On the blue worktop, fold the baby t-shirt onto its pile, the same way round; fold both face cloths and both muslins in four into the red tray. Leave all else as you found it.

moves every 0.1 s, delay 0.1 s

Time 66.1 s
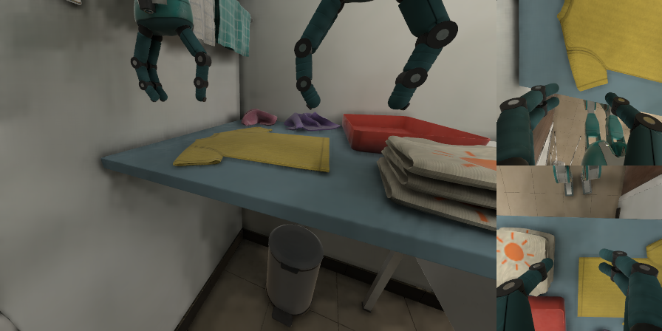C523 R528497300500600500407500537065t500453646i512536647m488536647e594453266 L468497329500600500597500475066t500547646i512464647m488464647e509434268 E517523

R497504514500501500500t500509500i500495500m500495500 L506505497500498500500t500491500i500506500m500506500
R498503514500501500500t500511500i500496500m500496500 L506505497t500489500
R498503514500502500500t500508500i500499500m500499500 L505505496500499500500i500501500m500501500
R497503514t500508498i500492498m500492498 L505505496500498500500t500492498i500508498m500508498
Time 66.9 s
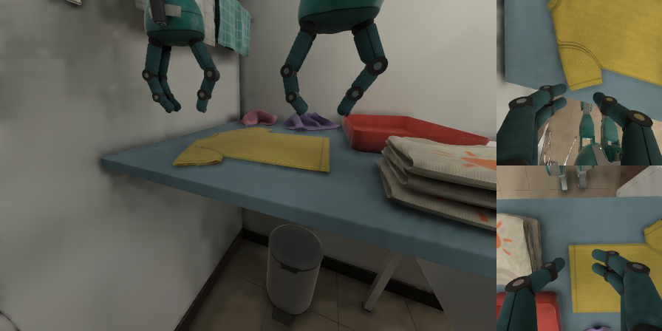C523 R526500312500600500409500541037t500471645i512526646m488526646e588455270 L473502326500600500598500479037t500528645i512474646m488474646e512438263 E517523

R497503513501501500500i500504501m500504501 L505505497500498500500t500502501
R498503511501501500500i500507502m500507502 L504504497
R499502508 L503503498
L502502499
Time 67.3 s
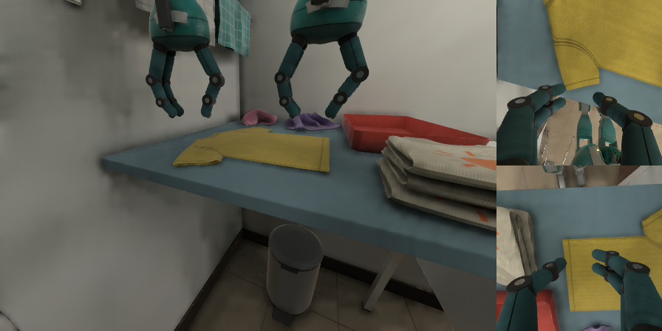C523 R525501317500600500409500542038t500472645i512527646m488527646e584455272 L475504325500600500598500481040t500529646i512472646m488472646e513439261 E517523

R500500501
hold
hold
R500505499 L500504499500498500500e500498499
R501510498 L500509497500495500500e501499497
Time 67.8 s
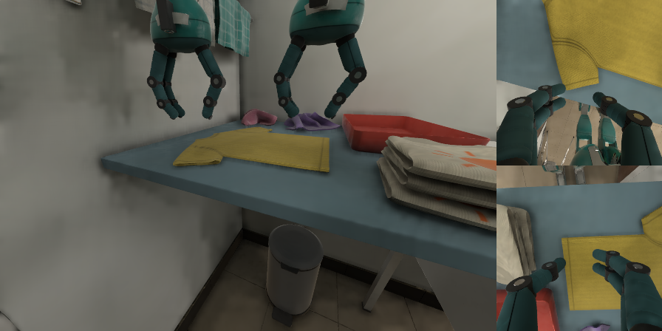C523 R525501318500600500409500542039t500471645i512528647m488528647e584455272 L475504324500600500598500481040t500529646i512472646m488472646e513439261 E517523

R502517497 L500514496500492500500e501500498
R502520497e504508499 L500518496500490500500e501501499
R502524497 L500521497500490500500e501503500
R501521498 L500520498501490500500e500503501
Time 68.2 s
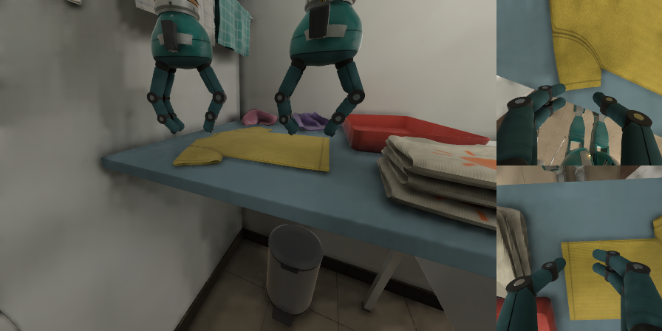C523 R526509317500600500409500542039t500471645i512528647m488528647e585459272 L475511323500600500600500494040t500529646i512472646m488472646e514439260 E517523

R500524498 L499522498e500505503
R500521500 L500520500500498500500e500506504
R500519500 L500517500e500506504
R500512500 L500511501
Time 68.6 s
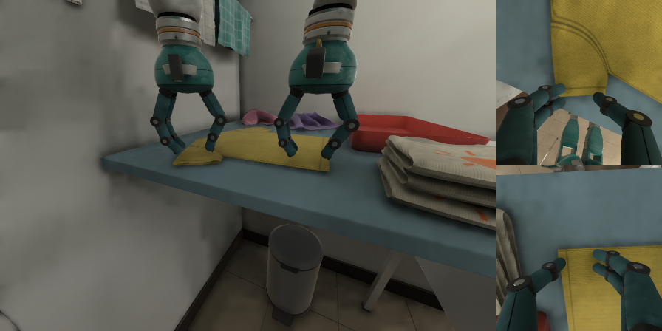C523 R526519316500600500409500542039t500471645i512528647m488528647e586464271 L475520322500600500600500502040t500529646i512472646m488472646e514441262 E517523

R500507500 L500506500
hold
hold
hold
R500501500 L500502500
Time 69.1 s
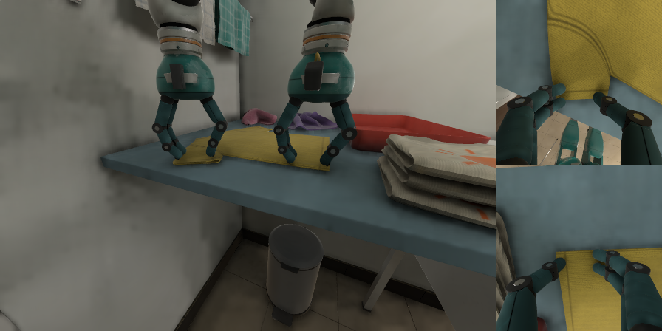C523 R526521316500600500409500542039t500471645i512528647m488528647e586465272 L475522322500600500600500501040t500529646i512472646m488472646e514442262 E517523

R500502500 L500503500
R500502500
hold
hold
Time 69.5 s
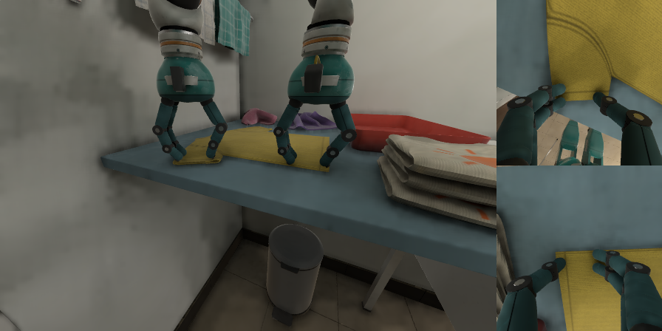C523 R526521316500600500409500542039t500471645i512528647m488528647e586466272 L475522322500600500600500501040t500529646i512472646m488472646e514443262 E517523

R500502500 L500501500
R500503500 L500503500
hold
hold
hold
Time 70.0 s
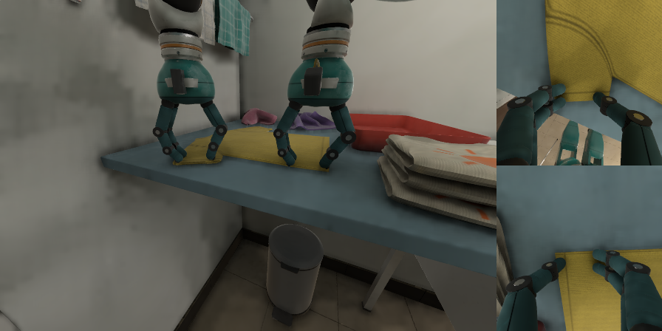C523 R526522316500600500409500542039t500471645i512528647m488528647e586466271 L475523322500600500600500501040t500529646i512472646m488472646e514443262 E517523

R500502500 L500501500
R500503500 L500502500
L500502500
Rm500501500
hold
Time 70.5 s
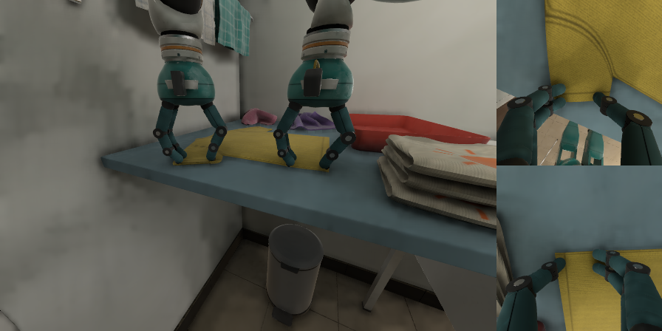C523 R526522317500600500409500542040t500471645i512528647m488528646e586466272 L475524322500600500600500501040t500529646i512472646m488472646e514443263 E517523

hold
Ri500501500 L500502501
Rt500500501 L500503501
L500503500m500500501
hold
hold
Rm500501501
hold
Rt500499500 Li500500501
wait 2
Rt500503500i500497500m500497500 Lt500496500i500504500m500503500
Rt500505500i500495500m500495500 Lt500495500i500506500m500505500
Rm500495500 Lt500495500
